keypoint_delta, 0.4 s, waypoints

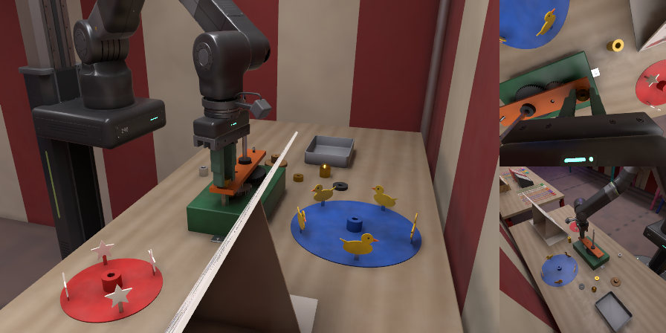R -50 312 719, 0 100 0, -54 0 -84, 24. Base. Camera 426, 0 38 93, 100 1 0

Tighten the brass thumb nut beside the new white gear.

R500500500507500511492500488 B500500500
